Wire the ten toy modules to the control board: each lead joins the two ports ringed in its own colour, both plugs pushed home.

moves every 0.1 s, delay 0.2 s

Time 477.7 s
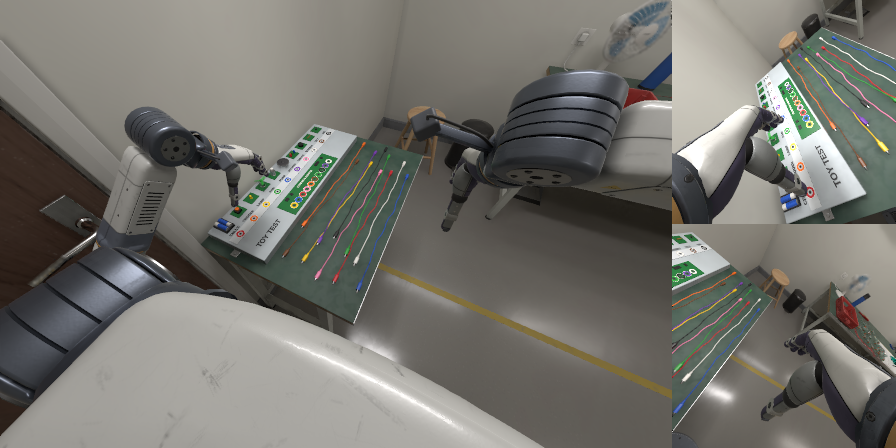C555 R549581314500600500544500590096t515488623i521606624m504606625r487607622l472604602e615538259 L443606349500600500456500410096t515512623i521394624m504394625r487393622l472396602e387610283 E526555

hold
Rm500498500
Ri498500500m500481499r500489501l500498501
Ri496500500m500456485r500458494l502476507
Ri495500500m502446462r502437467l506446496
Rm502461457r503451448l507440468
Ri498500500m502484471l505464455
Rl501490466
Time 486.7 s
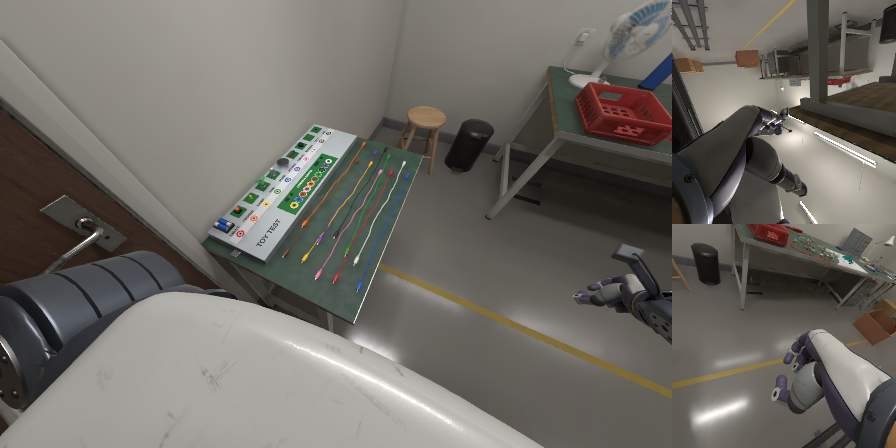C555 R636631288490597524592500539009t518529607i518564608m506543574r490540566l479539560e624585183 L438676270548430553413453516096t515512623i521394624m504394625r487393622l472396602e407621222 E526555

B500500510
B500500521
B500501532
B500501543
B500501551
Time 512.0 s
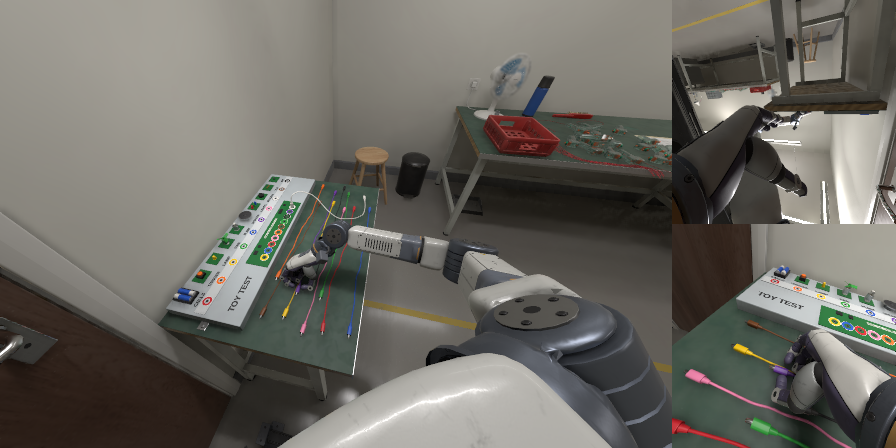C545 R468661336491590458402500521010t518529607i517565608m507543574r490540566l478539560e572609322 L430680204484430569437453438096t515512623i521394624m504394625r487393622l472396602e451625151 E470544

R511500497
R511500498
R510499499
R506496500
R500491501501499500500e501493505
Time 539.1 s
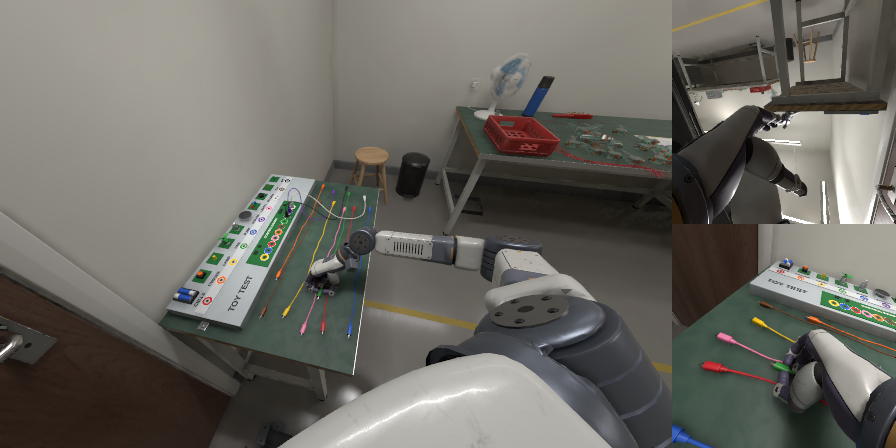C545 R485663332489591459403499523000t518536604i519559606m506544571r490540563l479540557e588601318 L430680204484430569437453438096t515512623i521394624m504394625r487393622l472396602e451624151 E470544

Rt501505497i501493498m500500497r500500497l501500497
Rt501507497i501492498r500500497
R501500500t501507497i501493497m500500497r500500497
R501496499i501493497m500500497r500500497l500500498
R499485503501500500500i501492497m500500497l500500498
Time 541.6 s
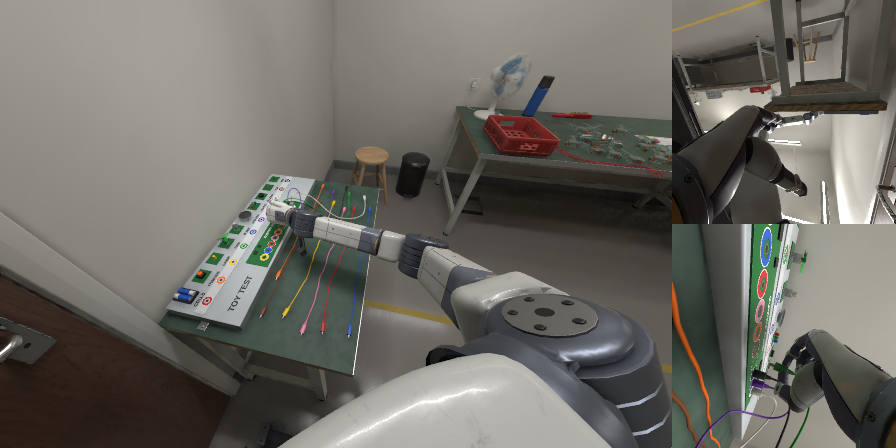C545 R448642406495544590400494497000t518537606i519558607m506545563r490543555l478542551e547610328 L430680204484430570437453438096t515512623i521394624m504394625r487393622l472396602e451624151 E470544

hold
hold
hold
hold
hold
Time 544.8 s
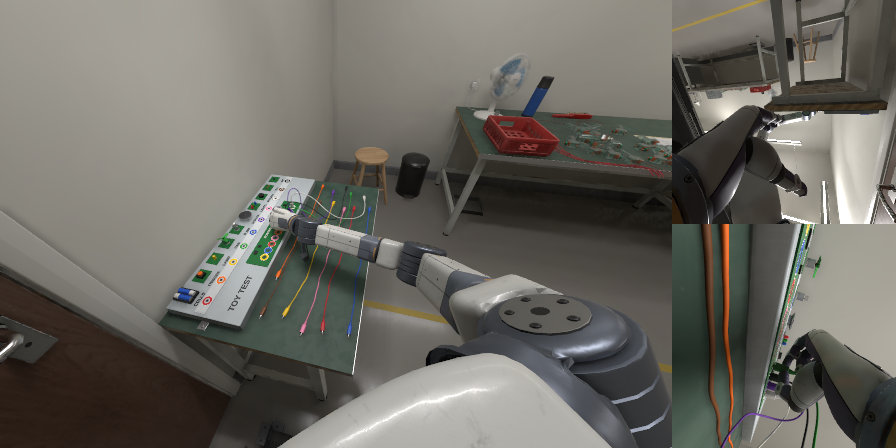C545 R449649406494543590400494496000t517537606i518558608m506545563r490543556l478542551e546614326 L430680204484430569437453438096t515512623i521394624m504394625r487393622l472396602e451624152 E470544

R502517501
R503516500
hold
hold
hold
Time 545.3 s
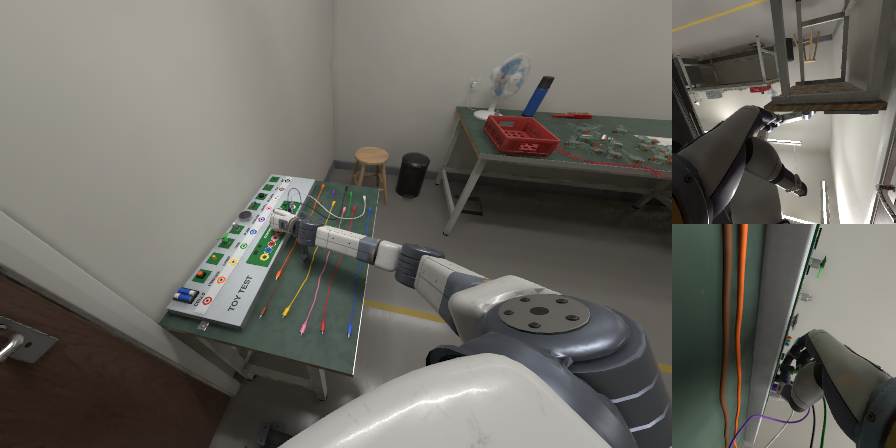C545 R448651406494543590400494496000t515539605i518559608m506545563r490543556l478542551e545615325 L430680204484430569437453438096t515512623i521394624m504394625r487393622l472396602e451624152 E470544

R503510499t505519487i505479486
R502507499t502509495i502490495
R502505499t500499500i500500501
R501503500t500497500i500502500
R501501501t501495501i500504500
R500498501t502494501i500504499m500499504r500499502l500499501
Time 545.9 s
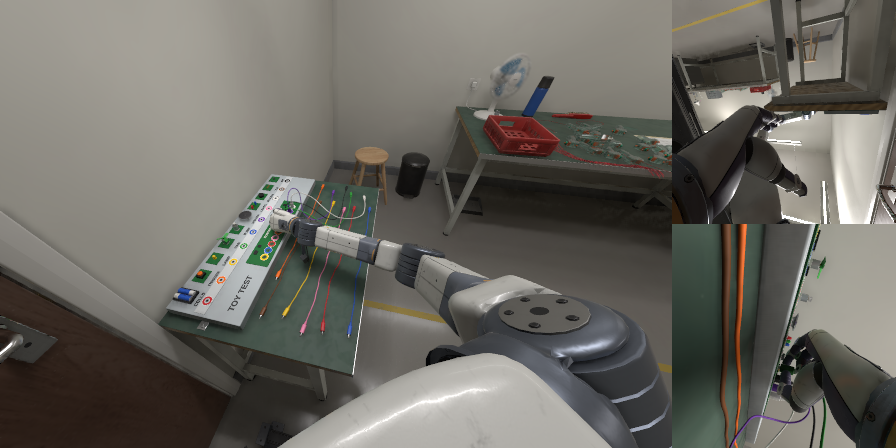C545 R449652406494544590400495496001t515537605i518561609m506545563r490543556l478542551e545614325 L430680204484430569437453438096t515512623i521394624m504394625r487393622l472396602e451624151 E470544

R499495500t502495501m500500506r500498506l501497503
R498494500m500500506r500499505l501497504
R497492501i500499500m500500506r500499503l501499506
R497492500i500499500m500499505r500498504
R498493500l500500503
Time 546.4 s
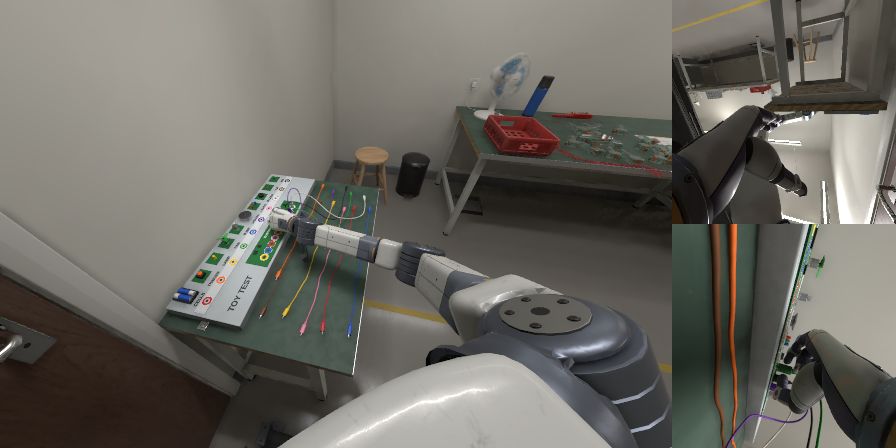C545 R448650406494544590400495496008t517531607i518564608m506544570r490541561l479539555e545613325 L430680204484430569437453438096t515512623i521394624m504394625r487393622l472396602e451624151 E470544

Rm500500502r500499503l500500502
Rt501500500
Rr500501501
Rr500501501
Rt500505500i500495500
hold
Ri501495500
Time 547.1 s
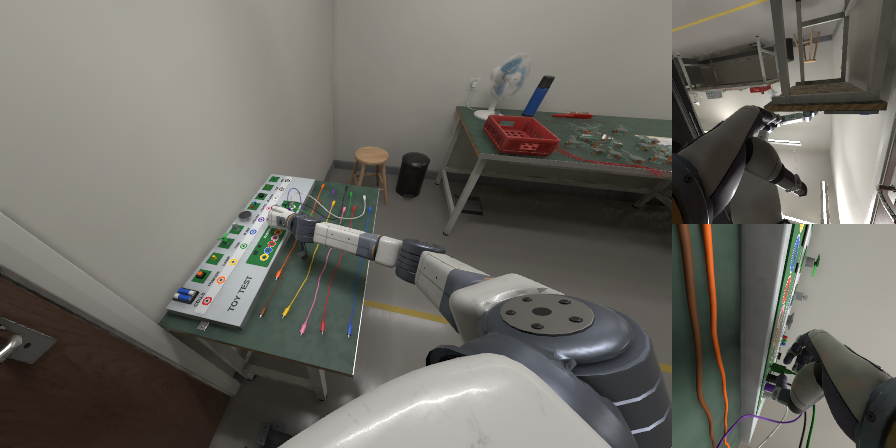C545 R448648406494544590400495496008t518531607i518563608m506543574r490540566l479539559e546612326 L430680204484430569437453438096t515512623i521394624m504394625r487393622l472396602e451624151 E470544

Rt500497500i501495500
Ri501495500
Rt501504497i501495497m500500499r500500499
Rt501513493i502490492m500500497r500500497l500500497
Rt502518490i503486489l501500497
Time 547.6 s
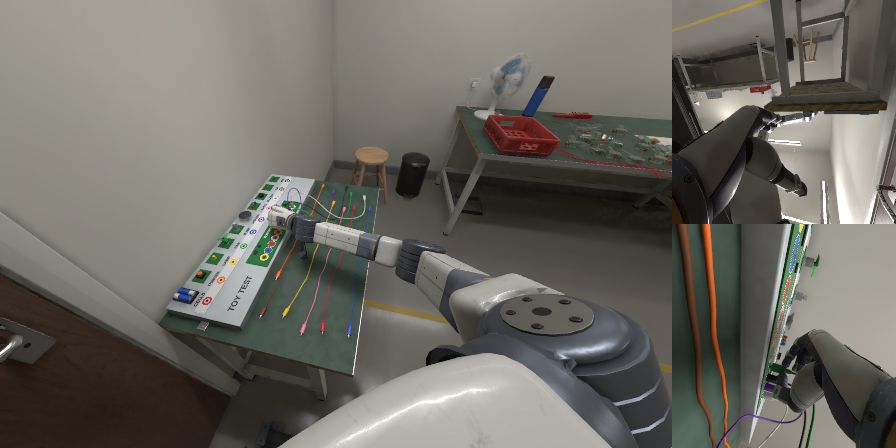C545 R447648406494544590400495496003t517531607i519556608m506543574r490540566l479539559e546612326 L430680204484430569437453438096t515512623i521394624m504394625r487393622l472396602e451624151 E470544

Rt502518491i503484490m500500497r500500497
Rm500500497r500500497l501501498
Rm500500497l500500498
Rt502517490m500500497r500500497l500500498
Rm500500497l500500498
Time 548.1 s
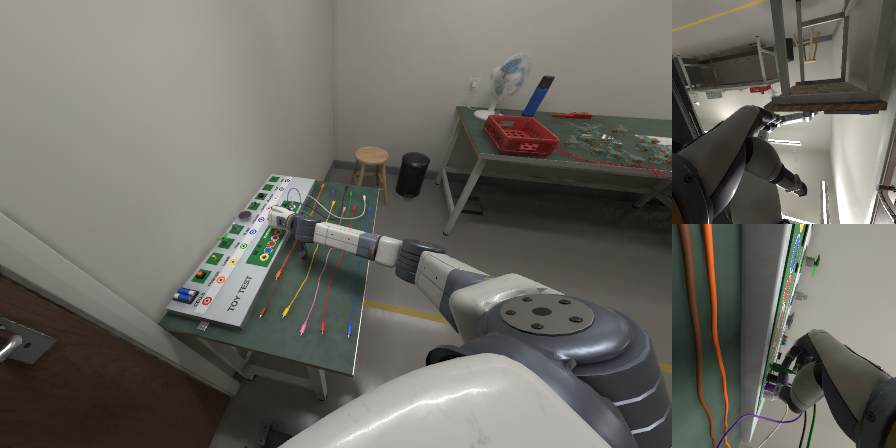C545 R448648406494544590400495496000t517535606i519555608m507544569r490540561l479540555e545612326 L430680204484430569437453438096t515512623i521394624m504394625r487393622l472396602e451624151 E470544

Rt503520487i504482486m500500497r500501497l500501498
R500502500t503522486i505480485m500500497l500501498
R500503500t503522485i505480484
R500505500m500501498r499501499l500501499
R501507500l500501499
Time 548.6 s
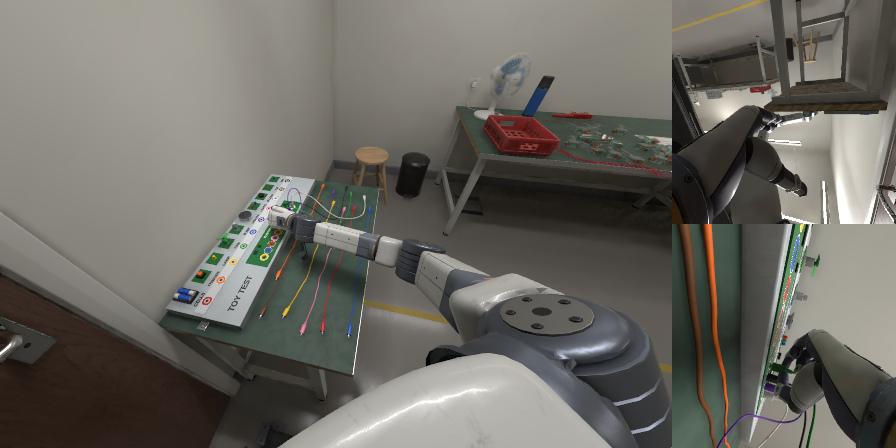C545 R448648406494544590400495496000t517535606i519555608m507544564r491541557l479541552e545612326 L430680204484430569437453438096t515512623i521394624m504394625r487393622l472396602e451624151 E470544

R501509500
R502510500i505479484r500501499
R502512500
R503514501
R503516501
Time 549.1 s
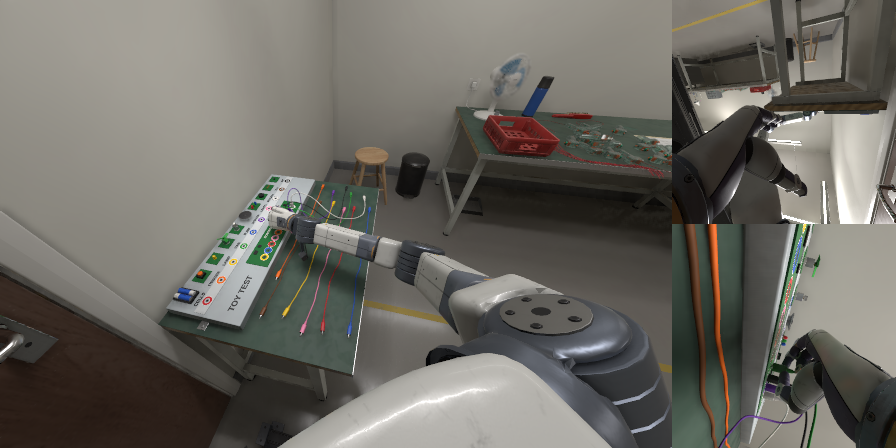C545 R447648406494543590400494496000t516536605i519556608m507545563r490542556l478542551e545613326 L430680204484430569437453438096t515512623i521394624m504394625r487393622l472396602e451624152 E470544

R504517501
R504519501
R504520501
R504520501
hold
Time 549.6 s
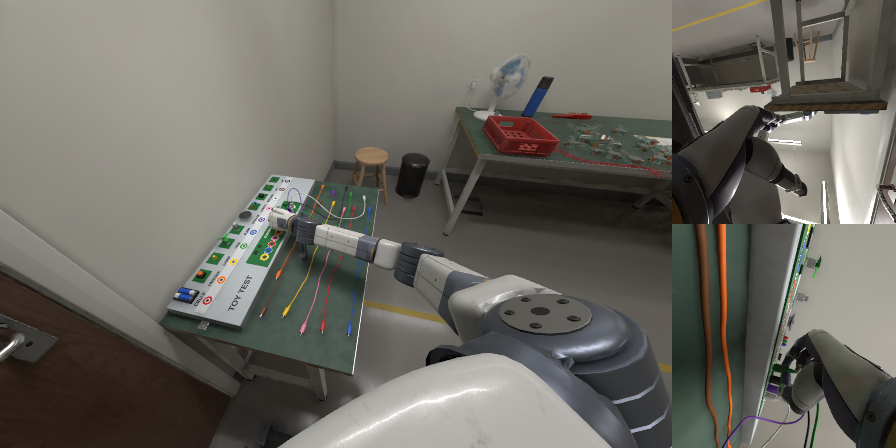C545 R447650407493543590400494496000t514537605i519556608m507545563r490542556l478542551e544614325 L430680204484430569437453438096t515512623i521394624m504394625r487393622l472396602e451625152 E470544

hold
R503510500
R502504499
R501500499
R500498499
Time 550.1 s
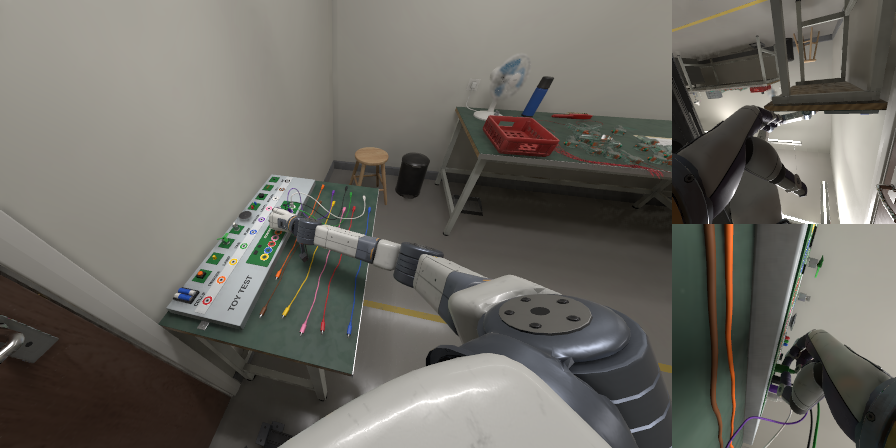C545 R448650406494544590400494496000t514536605i519556608m507545563r490542556l478542551e545614325 L430680204484430569437453438096t515512623i521394624m504394625r487393622l472396602e451624152 E470544

R500498499
hold
hold
Rt502512494i502488493
R501500499t499500500i500499500
R501502499t499498500i499502500
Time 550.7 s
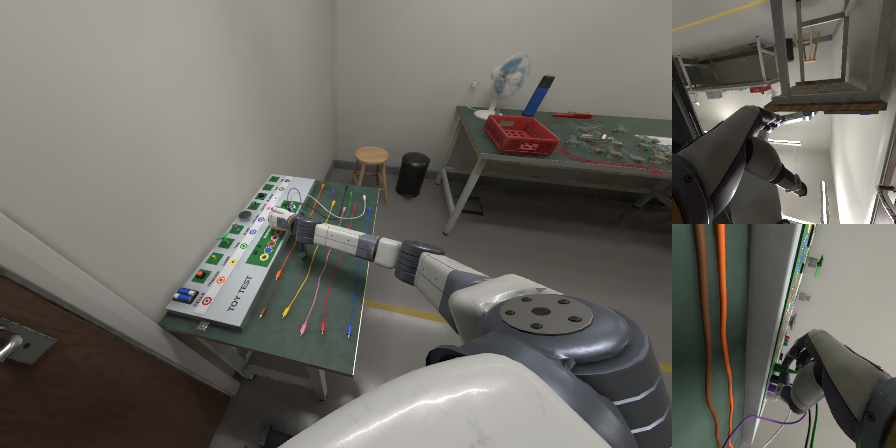C545 R448649406494544590400495496000t516536605i519556608m507545563r490542556l478542551e545613325 L430680203484430570437453438096t515512623i521394624m504394625r487393622l472396602e452624151 E470544

Rt500496501i499504499
Rt501493500i499508499m500499503r500499502l500499501
R500500500i498508499m500500506r500497503l500499503
R500497498t501498500i498504500m500500506r500499506l500499503e502496502
R500491495m500500506r500499504l501498506e505495504
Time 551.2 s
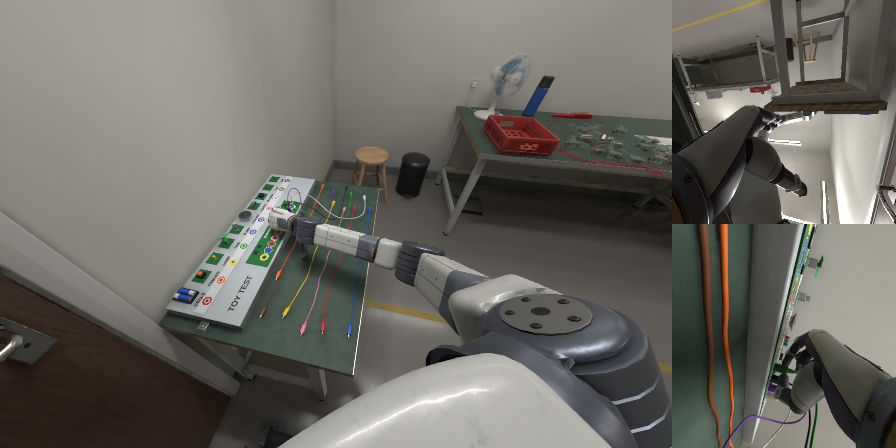C545 R448650406494544590400495496009t516530606i519563608m507544565r490541557l478541552e545613325 L430680204484430569437453438096t515512623i521394624m504394625r487393622l472396602e451624151 E470544

R500480486499499500500t501501500i500499500m500499505r500500503e513490507
R500470474498496499500r500500502l500500503
R499462458495488495500m500500502r500500502l500500502
R499465445491480492500r500500502
R499472437488473489500r500500502
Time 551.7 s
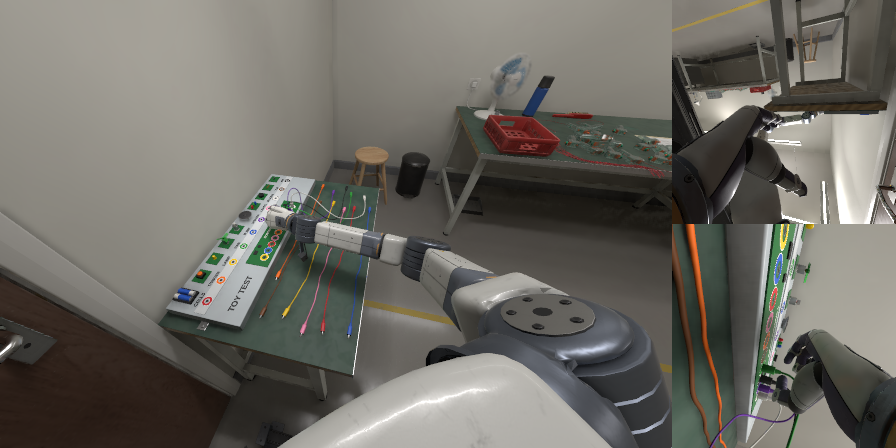C545 R448641399492545589400496493010t517529606i517565608m507543573r490540563l478539558e553607329 L430680203484430570437453438096t515512623i521394624m504394625r487393622l472396602e451624151 E470544

R499481434486469487500r500500502
R499489436485469487500
R499494441486471488500
R498499441486472488500e493466510
R497502440486470488500e488488505
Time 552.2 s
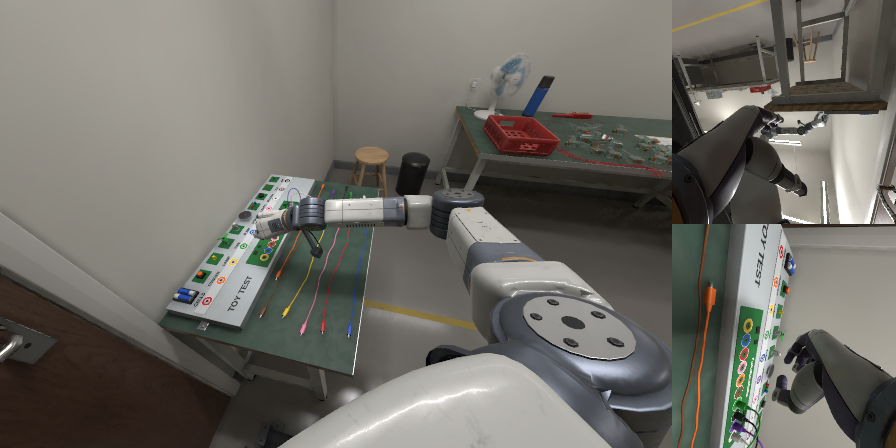C545 R446631368466565568414508449010t517529606i517565608m507544574r490540566l478539559e561579341 L430680204484430569437453438096t515512623i521394624m504394625r487393622l472396602e451625151 E470544

R496508436485469487500
R496514436485468487500
R496521440486470488500
R496527447488474490500
R497529460491482493500
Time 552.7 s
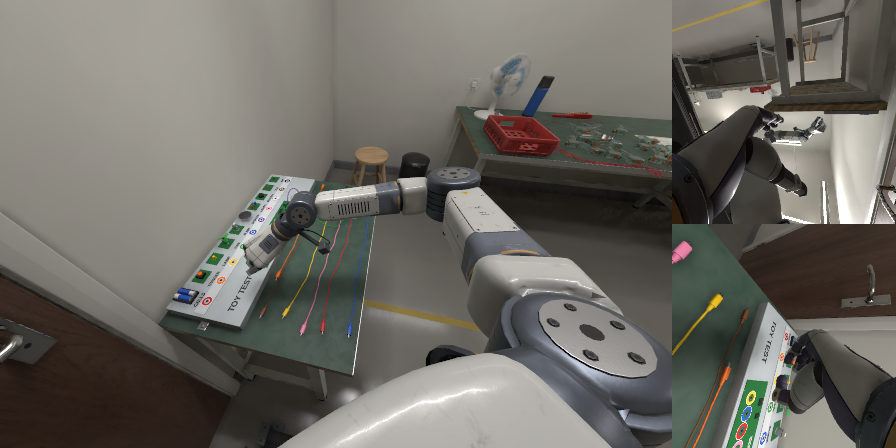C545 R444636337457585531451506413010t517529606i517565608m507544574r490540566l478539559e553578342 L430680204484430569437453438096t515512623i521394624m504394625r487393622l472396602e451625151 E470544

R498528475495491496500
R499521488
R500513495
R500506499500500500500e499500500
hold
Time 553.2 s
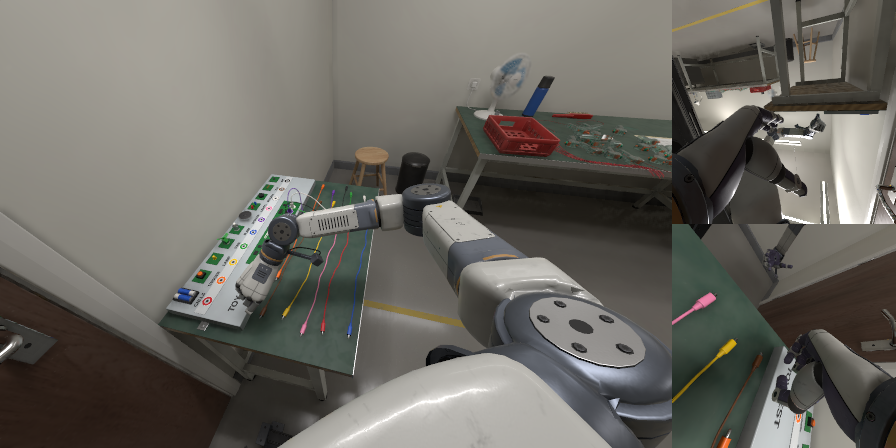C545 R443648322460591513470500405010t517529606i517565608m507544574r490540566l478539559e546586340 L430680204484430569437453438096t515512623i521394624m504394625r487393622l472396602e451625151 E470544

hold
R500500500
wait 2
R500497501
R501493505
R505486517500504500500
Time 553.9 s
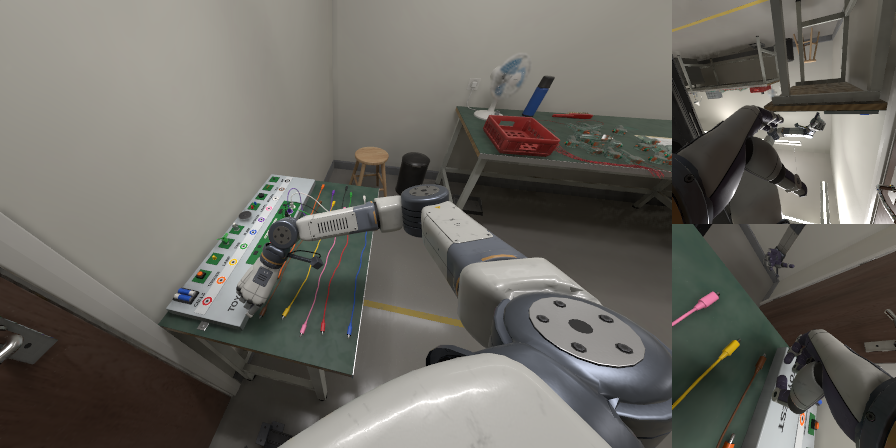C545 R443649322460591513470500404010t517529606i517565608m507544574r490540566l478539559e545586341 L430680204484430569437453438096t515512623i521394624m504394625r487393622l472396602e451625151 E470544

R509480532501509501500
R514477549501516501500
R517479559502522501500e527482502
R519482566502526501500e527482501
R519484567502527501500e524484500
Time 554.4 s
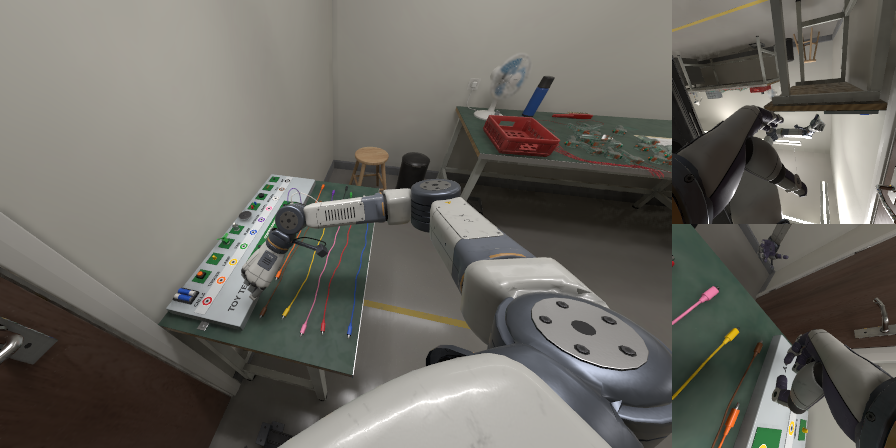C545 R446642333461590518460501408010t517529606i517565608m507544574r490540566l478539559e551582341 L430680204484430569437453438096t515512623i521394624m504394625r487393622l472396602e451625151 E470544

R520486568502527501500e520488499
R520487567502527501500e516488499
R520489568503527501500e512489499
R519490568503527502500e507490500
R519491569503528501500
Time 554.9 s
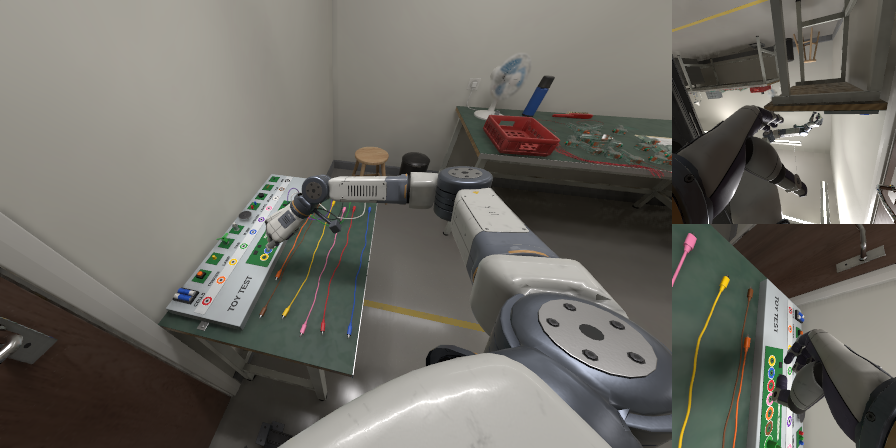C545 R457634369473589537422502438010t517529606i517565608m507544574r490540566l478539559e563574341 L430680203484430569437453438096t515512623i521394624m504394625r487393622l472396602e451624151 E470544

R520492569503528501500
R519493568503528501500
R520494568503528501500
R519494568503527501500e481493505
R519497567502527501500e473494506
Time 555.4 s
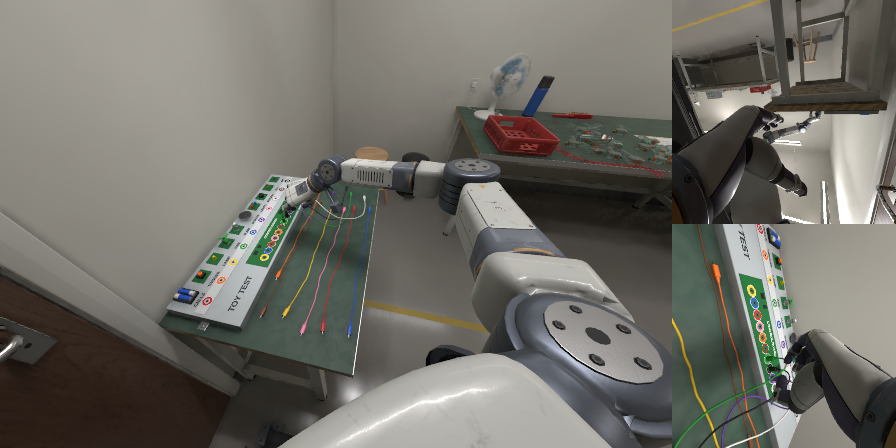C545 R468630402491587549402502480010t517529606i517565608m507544574r490540566l478539559e561571342 L430680204484430569437453438096t515512623i521394624m504394625r487393622l472396602e451625151 E470544

R517499563502525501500
R515502555502521501500
R511507543502515500500
R508510530502508500500
R504511515
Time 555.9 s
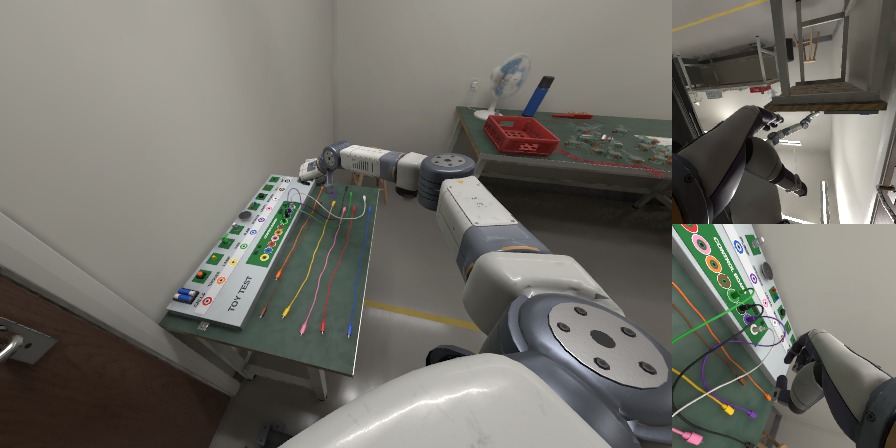C545 R478629432510586551402500520010t517529606i517565608m507544574r490540566l478539559e547571344 L430680203484430570437453438096t515512623i521394624m504394625r487393622l472396602e451625151 E470544

R501508506
hold
hold
hold
R500501500
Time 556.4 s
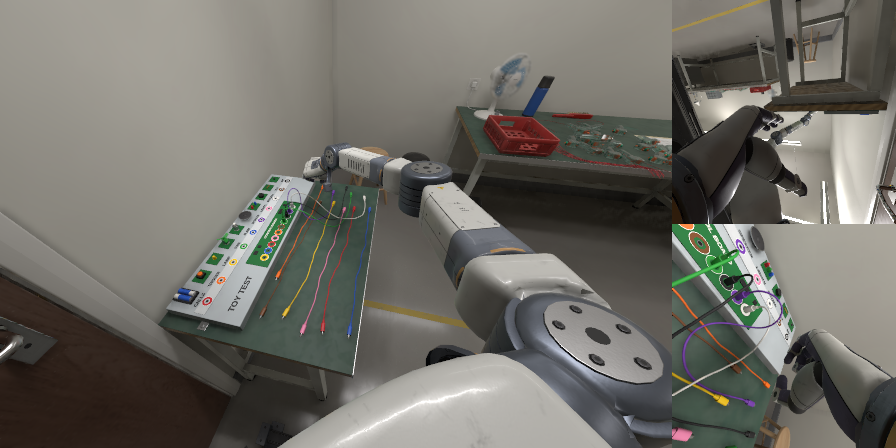C545 R479632438513585551403500524010t517529606i517565608m507544574r490540566l478539559e542574344 L430680204484430569437453438096t515512623i521394624m504394625r487393622l472396602e451625151 E470544

R500505500e500504500 L500505500e500505500
R500513500e500512500 L500513500e500513500
R500522500e499520500 L500522500e499522501
R500528500e498525500 L500527500e498527504
R500528500e498525500 L500528500e497527504
R500525500e499525500 L500525500e499525502
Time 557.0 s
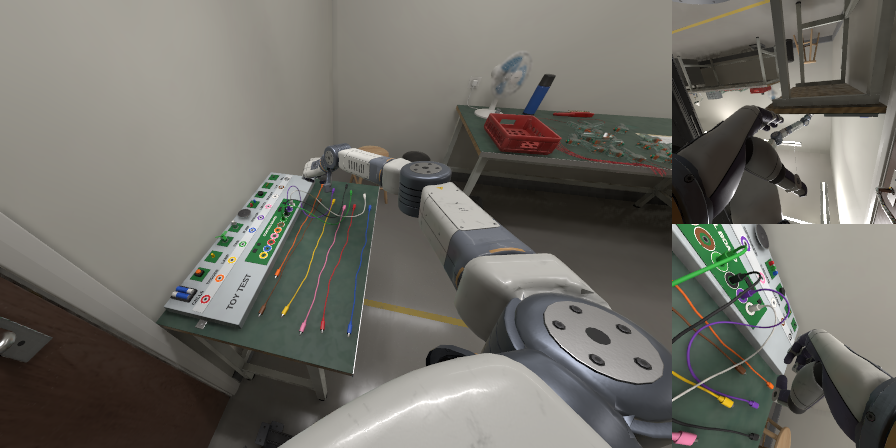C545 R480633438513585551403500524010t517529606i517565608m507544574r490540566l478539559e542575344 L430681203484430570437453438096t515512623i521394624m504394625r487393622l472396602e451626152 E470544

R500522500e500523500 L500523500e500523500
R500518500e501521500 L500519500e503519496
R500511500e502514501 L500511500e504512493
L500503500
hold
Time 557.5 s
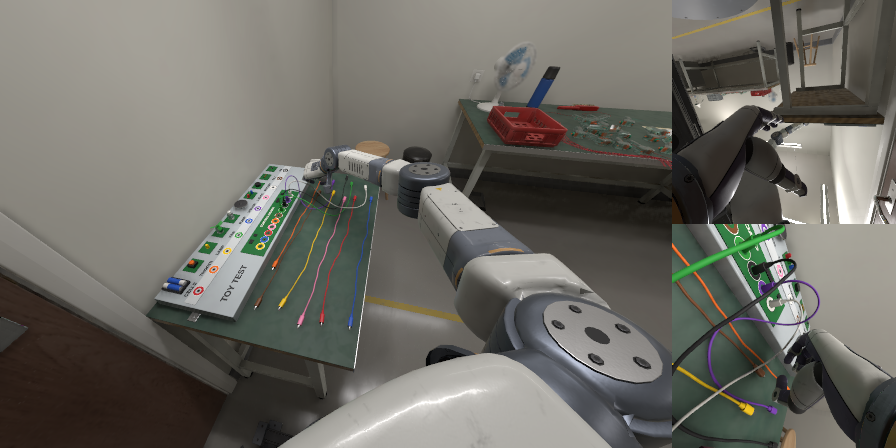C545 R480633438513585551403500524010t517529606i517565608m507544574r490540566l478539559e542574344 L430681204484430570437453438096t515512623i521394624m504394625r487393622l472396602e451626152 E470544

hold
hold
hold
R500499500 L500499500
R500493500e500493500 L500493500e500493500
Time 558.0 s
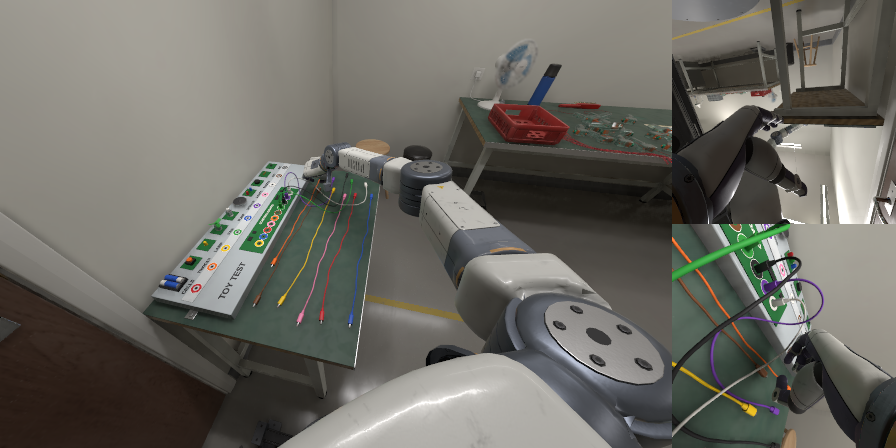C545 R480632438513585552403500524010t517529606i517565608m507544574r490540566l478539559e542573344 L430680204484430569437453438096t515512623i521394624m504394625r487393622l472396602e451624151 E470544

R500484500e500484500 L500485500e500484501
R500476500e500476500 L500476500e501476500
R500472499e501473500 L500472500e502472497
R500471499e501474500 L500471500e503472496
R500474500e501475500 L500474500e501474498
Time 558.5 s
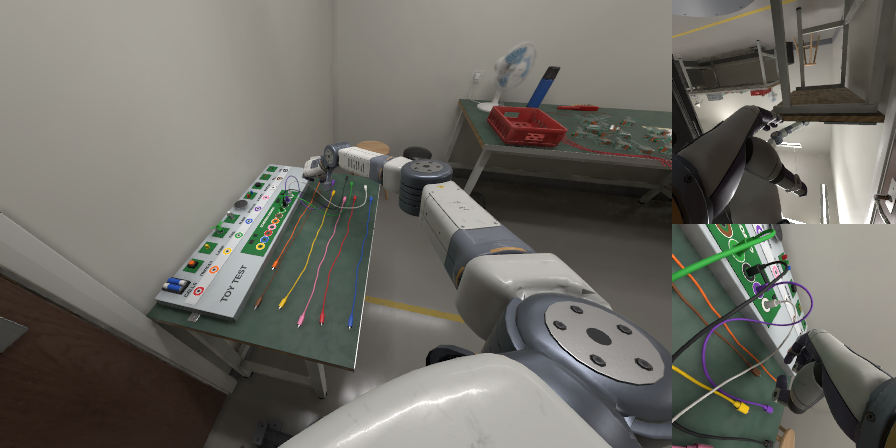C545 R479631438513585552403500524010t517529606i517565608m507544574r490540566l478539559e542571344 L430679204484430569437453438096t515512623i521394624m504394625r487393622l472396602e452623150 E470544

R500478500e499477500 L500478500e499478501
R500486500e497481499 L500485500e496483506
R499493500e498490499
hold
hold
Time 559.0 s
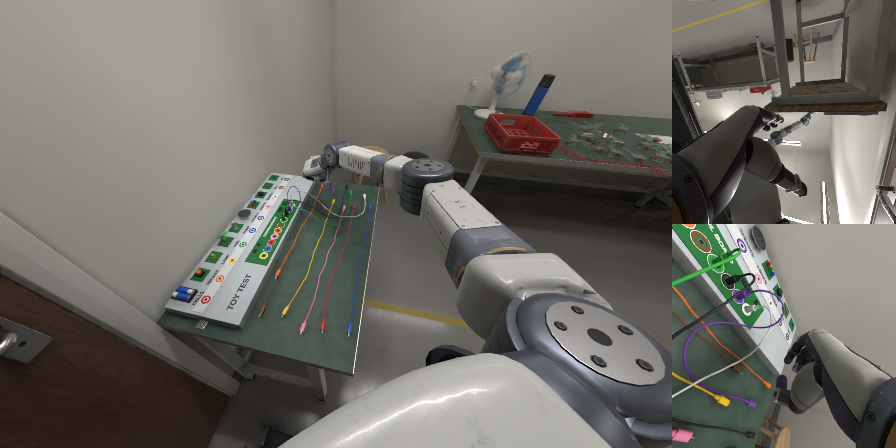C545 R480632438513585552403500524010t517529606i517565608m507544574r490540566l478539559e542573344 L430680204484430570437453438096t515512623i521394624m504394625r487393622l472396602e451624152 E470544

hold
hold
R500493498
R499485493
R495477478499495500500
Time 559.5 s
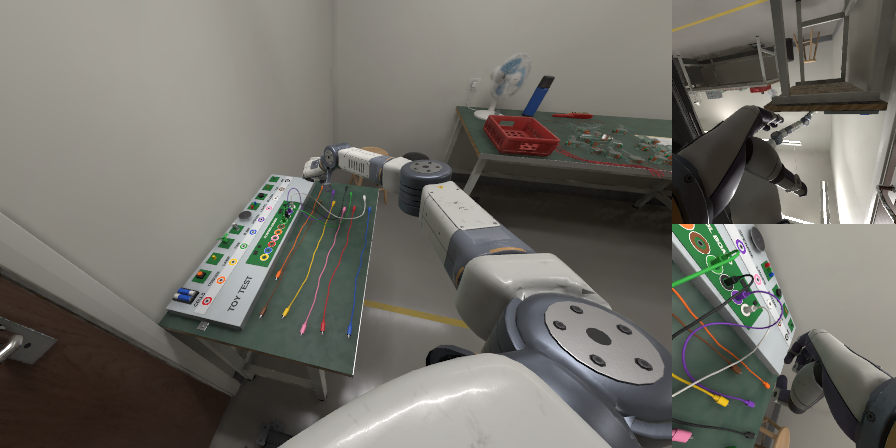C545 R479632438513585551403500524010t517529606i517565608m507544574r490540566l478539559e542573344 L430680204484430569437453438096t515512623i521394624m504394625r487393622l472396602e451625151 E470544

R492474460499489499500
R489478444498482499500
R487484435498477499500
R485491430497474499500e535495493
R484495429497473499500e527496494
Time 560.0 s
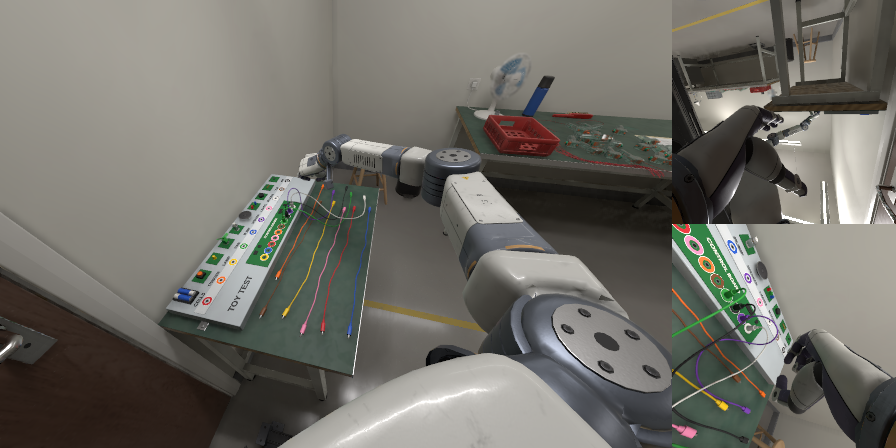C545 R476622422505585552400501508010t517529606i517565608m507544574r490540566l478539559e559566343 L430680204484430569437453438096t515512623i521394624m504394625r487393622l472396602e451625151 E470544

R484499430497473499500
R484503430497473499500
R485506430497473499500
R485509430497473499500
R485511430497473499500e500508499
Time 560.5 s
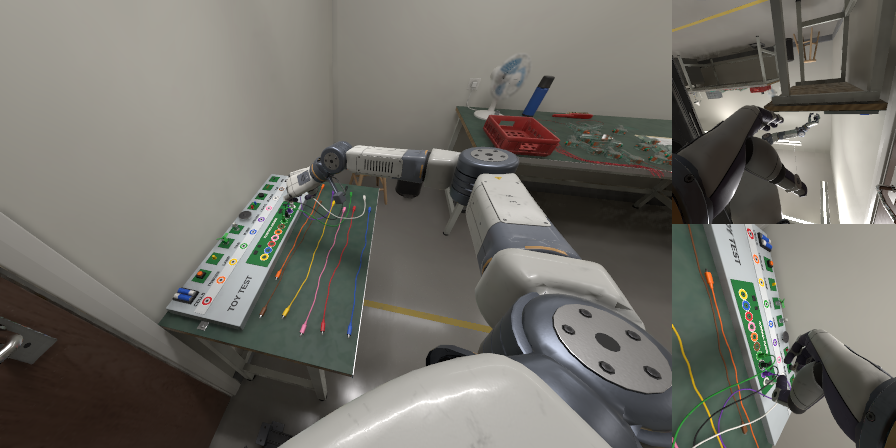C545 R467621388485587547406503465010t517529606i517565608m507544574r490540566l478539559e569566341 L430680204484430569437453438096t515512623i521394624m504394625r487393622l472396602e451624151 E470544

R484514431497474499500e494507501
R485518431497474499500e492510501
R485522433497475499500e487514502 L500500500
R486525435497475499500e483517502
R487529439497477499500e480519502
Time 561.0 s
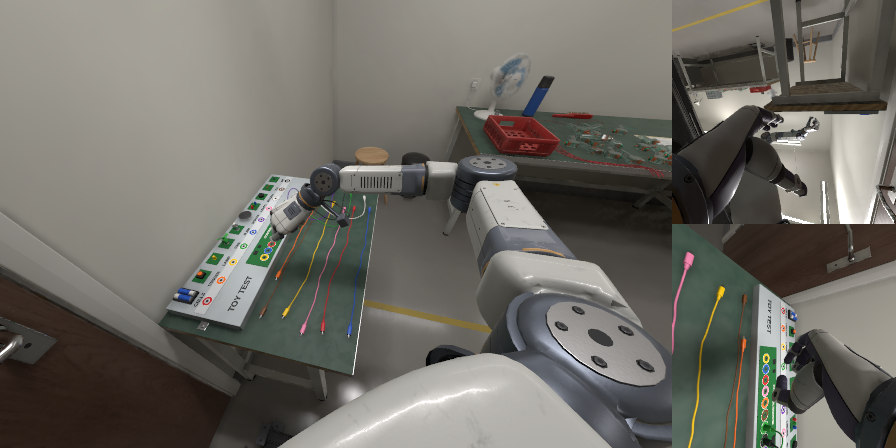C545 R459628354469589533430502429010t517529606i517565608m507544574r490540566l478539559e567571341 L430680204484430569437453438096t515512623i521394624m504394625r487393622l472396602e451625152 E470544

R489533446498481499500e479519501
R490535456498485499500
R493531470499491500500
R496526482
R499518492
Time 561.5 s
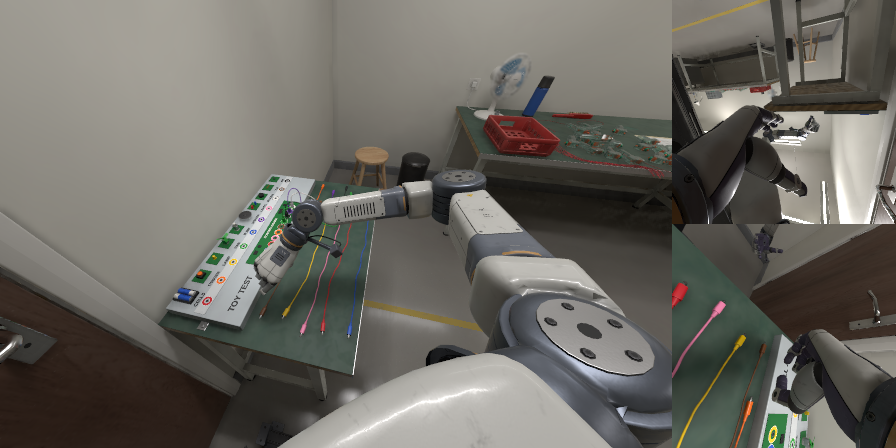C545 R453642328462591518457500410010t517529606i517565608m507544574r490540566l478539559e557580341 L430680204484430569437453438096t515512623i521394624m504394625r487393622l472396602e451625151 E470544

R500510497
hold
hold
hold
hold
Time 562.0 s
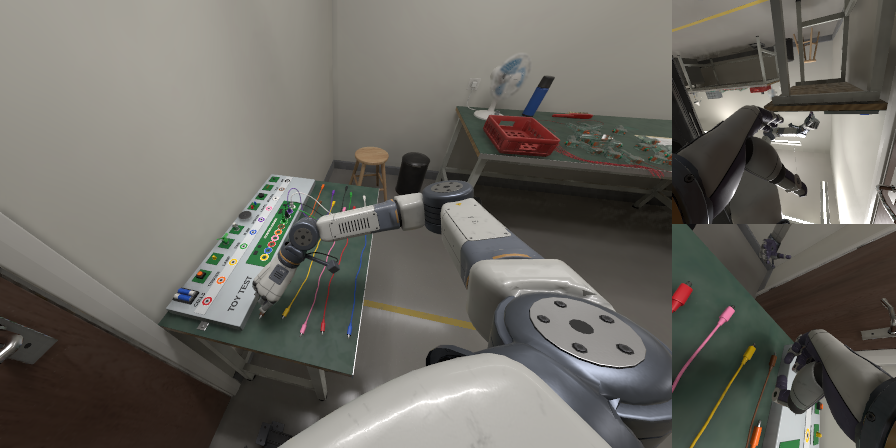C545 R452649324461591518458500409010t517529606i517565608m507544574r490540566l478539559e557583340 L430680204484430569437453438096t515512623i521394624m504394625r487393622l472396602e451625151 E470544

hold
R503507497
R506516493
R508527489500499499500
R508532489e501512496
R506526492
R503516497
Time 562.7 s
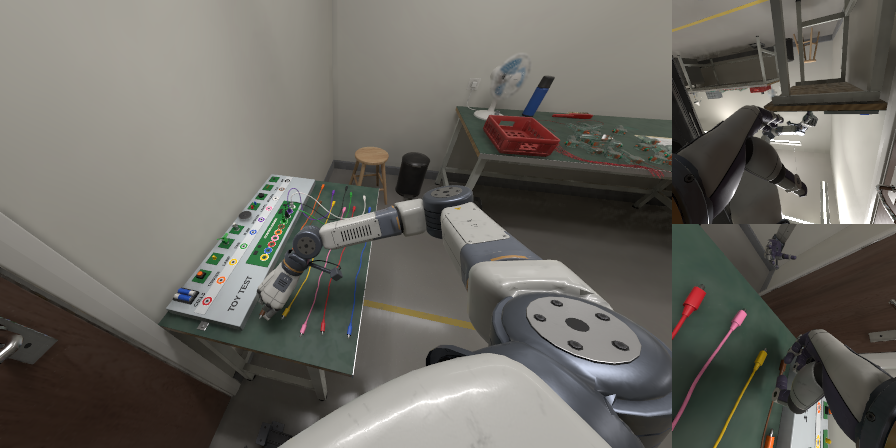C545 R454656321462591517458500409010t517529606i517565608m507544574r490540566l478539559e557586339 L430680204484430569437453438096t515512623i521394624m504394625r487393622l472396602e451625151 E470544

R503505499
R505502499
R511500498
R516500497
R521499497
